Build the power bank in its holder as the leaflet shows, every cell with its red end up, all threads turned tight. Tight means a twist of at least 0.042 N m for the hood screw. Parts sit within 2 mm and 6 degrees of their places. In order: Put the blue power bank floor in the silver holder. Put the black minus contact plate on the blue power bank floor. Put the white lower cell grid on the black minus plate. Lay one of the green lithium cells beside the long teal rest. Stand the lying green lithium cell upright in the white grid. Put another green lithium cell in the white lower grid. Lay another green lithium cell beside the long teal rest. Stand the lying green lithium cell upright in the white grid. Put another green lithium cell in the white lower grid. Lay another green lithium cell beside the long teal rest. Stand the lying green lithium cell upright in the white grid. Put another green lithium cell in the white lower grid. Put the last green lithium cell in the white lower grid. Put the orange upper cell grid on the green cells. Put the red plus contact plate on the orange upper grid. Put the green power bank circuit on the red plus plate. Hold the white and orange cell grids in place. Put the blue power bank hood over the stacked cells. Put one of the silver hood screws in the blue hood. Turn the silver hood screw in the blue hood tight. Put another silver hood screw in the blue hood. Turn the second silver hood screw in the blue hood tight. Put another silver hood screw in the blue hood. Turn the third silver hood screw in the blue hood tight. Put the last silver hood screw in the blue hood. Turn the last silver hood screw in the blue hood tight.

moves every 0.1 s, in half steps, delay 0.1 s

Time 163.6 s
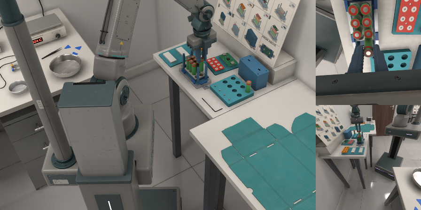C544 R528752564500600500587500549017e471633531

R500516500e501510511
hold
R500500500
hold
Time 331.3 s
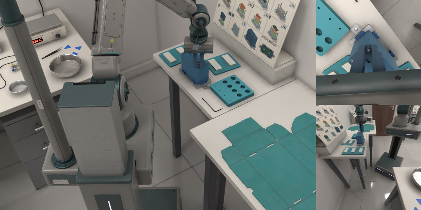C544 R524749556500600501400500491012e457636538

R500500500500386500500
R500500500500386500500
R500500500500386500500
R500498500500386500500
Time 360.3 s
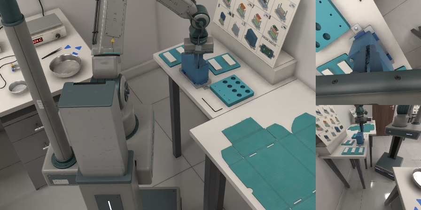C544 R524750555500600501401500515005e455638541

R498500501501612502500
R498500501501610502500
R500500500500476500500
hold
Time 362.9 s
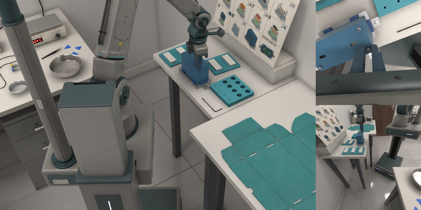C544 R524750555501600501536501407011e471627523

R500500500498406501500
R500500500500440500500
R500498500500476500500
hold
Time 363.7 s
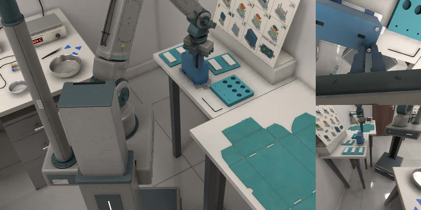C544 R524750555500600501579500439006e474627520

hold
hold
R498500501500500500504
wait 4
R498500501500542500500e487504515
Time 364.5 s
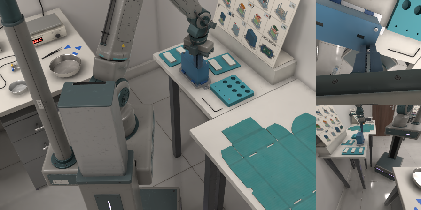C544 R524750555500600501579500439005e474627520

R498500501501582502500
R498500501501600502500
R498500501501602502500
R498500501500602500500
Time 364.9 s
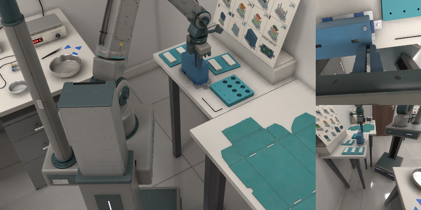C544 R524750555500600501526501403006e469628525

R500500500500600500500
R500500500502600499500
R500500500502602499500
R500500500500602500500
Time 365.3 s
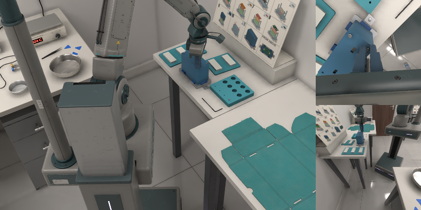C544 R523750555500600501455501411006e464630530

R499500498500600500500
R501502497500600500500
R499502498501600502500e472524535
R499502498499602503500
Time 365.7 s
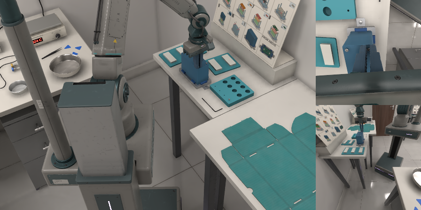C544 R524750555500600501407501464006e459634536

R499502498498602501500
R499502498500600500500
R499502498500594500500
R497502499500560500500
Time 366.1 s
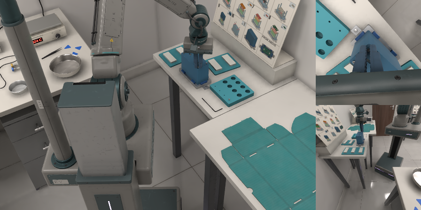C544 R524750555500600501406500534006e453639542

hold
hold
R498502501499500503500
hold
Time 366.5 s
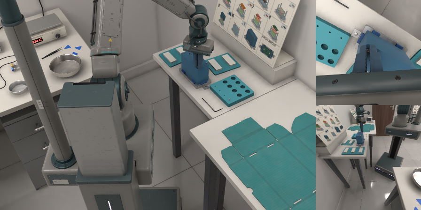C544 R524750555501600501410500544005e452640543

hold
R500500500500500500500
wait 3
R500500500500500500510
R500500500500500500506
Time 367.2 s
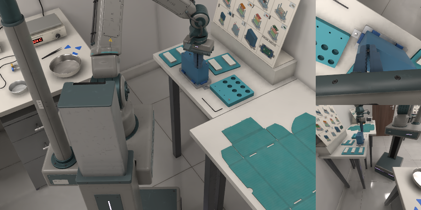C544 R524750555500600501410500544007e452640544

hold
hold
R500500500500496500500
R498500501500464500500
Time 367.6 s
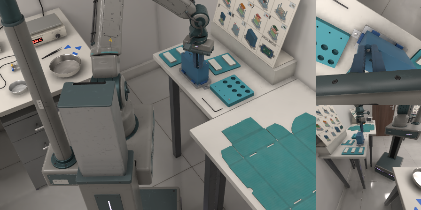C544 R524750555500600501410500543011e453640544

R498498501500426500500
R499498498500404500500
R499496498500398500500
R500496500500396500500
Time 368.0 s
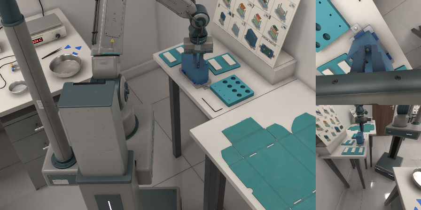C544 R523750555500600501401500483011e457635538

R500496500500396500500
R500496500500398500500
R500496500500398500500
R500496500500398500500
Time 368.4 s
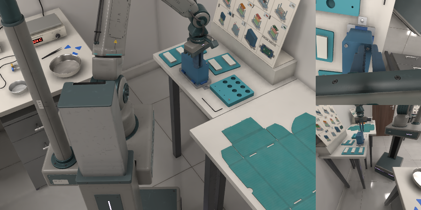C544 R523749555500600501440501420011e463631531

R500498500500398500500
R500496500499398498500
R500496500499396498500
R500496500500396500500
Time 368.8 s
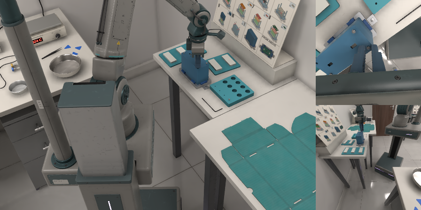C544 R523748555501600501510501401011e467628524

R500498500500398500500
R501496502500398500500
R500496500500398500500
R500496500500398500500e514496482
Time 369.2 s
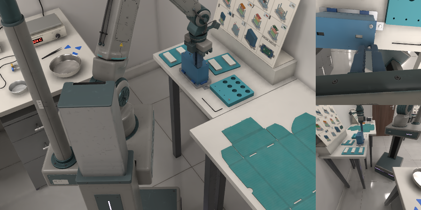C544 R523747555500600501575501434011e472626519

R500498500499400498500
R500498500499432498500
R500498500500472500500
R500500500
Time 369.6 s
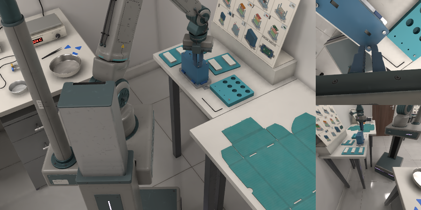C544 R524747555500600501597500478011e474625517

hold
R500500500500500500500
R503496496500496500500
R506492493500490500500
R515490484500484500500
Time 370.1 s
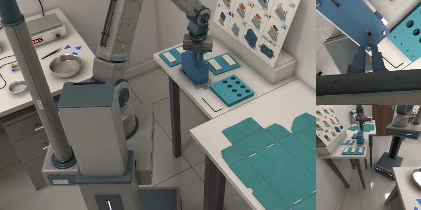C544 R524746555500600501598500480011e474625516

R524494476500476500500
R531500468500468500500
R536506463498464501500
R538510463498464501500
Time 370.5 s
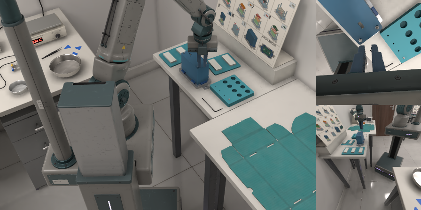C544 R529746550500600501600500499011e478625512

R536514463500464500500
R536516463500464500500
R534516464499464498503
R535518466499464498500
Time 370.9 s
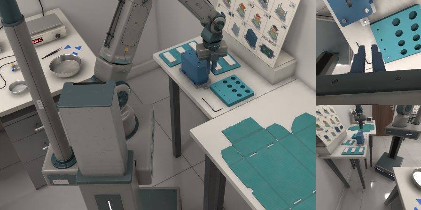C544 R537749542500600501597500525011e485627510

R532522465500464500500
R534524464500464500500
R533526467500464500500
R530528470500464500500
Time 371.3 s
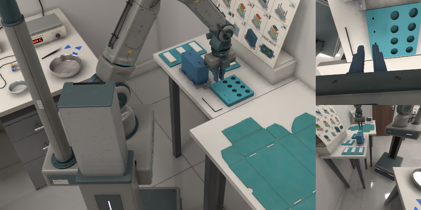C544 R545753535500600501587500550014e493630506

R530532470499464498500
R527536472499466498500
R524536476500466500500
R518536483500470500500
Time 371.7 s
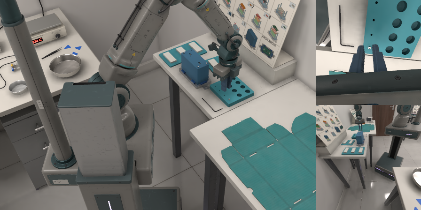C544 R551761529500600500571500570014e501634504

R512532488500476500500
R504526494500482500500
R502518499499488498500
R500508500499494498500
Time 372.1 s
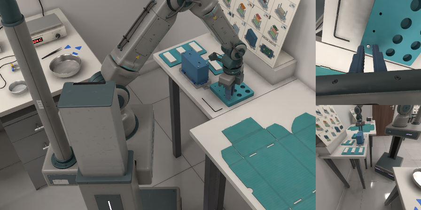C544 R553767527500600500558500581014e505637503

R500502500
hold
hold
hold
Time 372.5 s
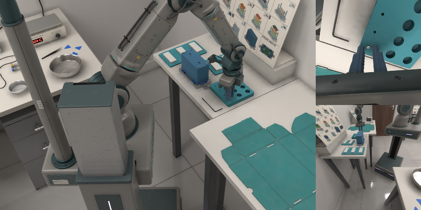C544 R553767527501600500557500582014e506637503

R500506500
R500512500
R500514500501500502500
R500512500
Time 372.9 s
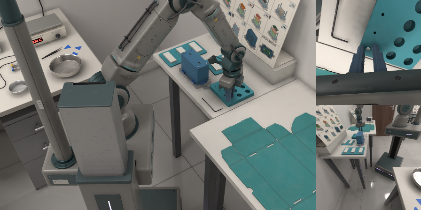C544 R553769527500600500557500582014e507639503

R500508500
hold
hold
hold
R500500500500500500486
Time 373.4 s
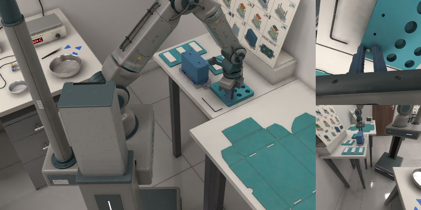C544 R553770527500600500557500582014e508639503

hold
hold
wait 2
R499488498
R499474498
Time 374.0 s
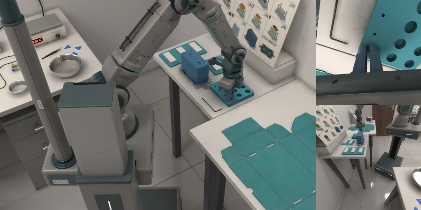C544 R553770527500600500557500582005e507639503

R498462501502492499500
R496456506500480500500
R490450516500470500500
R484448527500466500500
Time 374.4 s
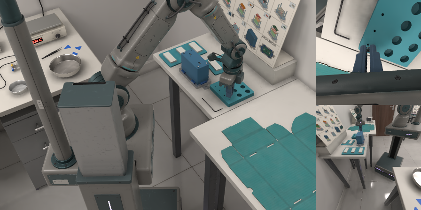C544 R553762527500600501549499587005e502634500

R479452534500464500500
R477456541500462500500
R475462547500462500500
R472466548500462500500
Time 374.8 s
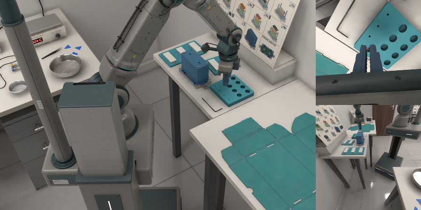C544 R548752535500600501524499597005e497629499

R471470551500462500500
R471474551500464500500
R470476554500464500500
R468478555501462502500
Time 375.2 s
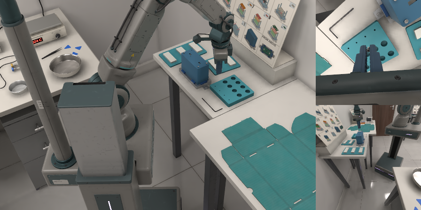C544 R542746546500600501497499600005e493627501

R468480555501462502500
R470484554500462500500
R469486556500462500500
R469488556500464500500
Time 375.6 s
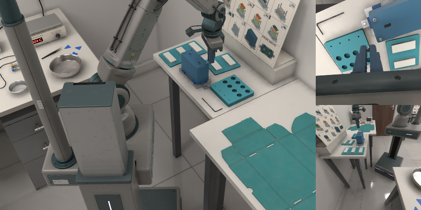C544 R535742557500600501469499595005e491627503

R469490556500464500500
R467492557500462500500
R467496557500462500500
R467500557500464500500
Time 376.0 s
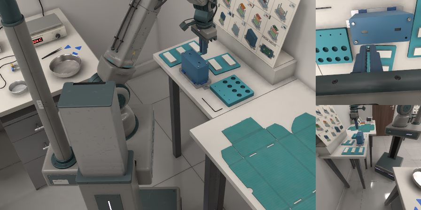C544 R527740569500600501445499583005e491629508

R469504556502464499500
R470508554502464499500
R473516546501468502500
R479524536501472502500
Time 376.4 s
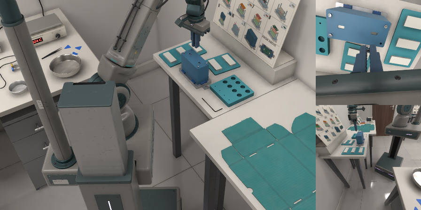C544 R521741580500600501425499566005e492633513

R488526521500480500500
R495522509500488500500e518514505
R499514503500494500500e515510500
R502506499e508504498
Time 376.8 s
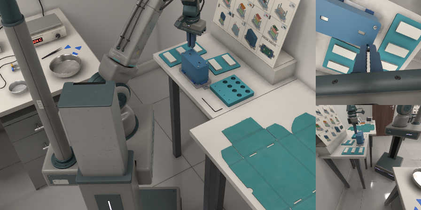C544 R518746584499600501417499556005e496636516

hold
hold
hold
hold
R500502500
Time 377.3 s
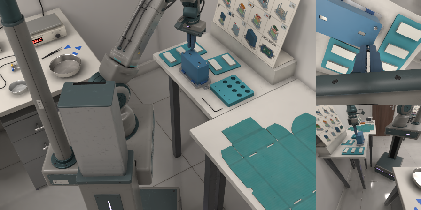C544 R518746584499600501417499555005e496636516

R502504499
R502506499
R502504499
R500502500
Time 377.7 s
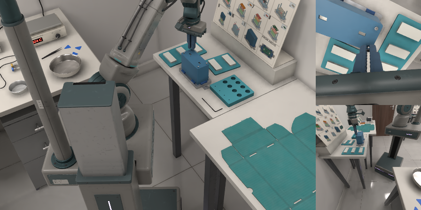C544 R519747584499600501417499555005e496636516

R500502500
hold
R500502500
R500504500
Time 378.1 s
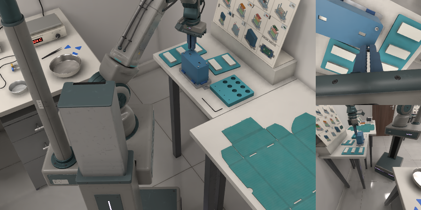C544 R519748584499600501417499555005e496636516

R500508500
R500508500
R500500500
hold
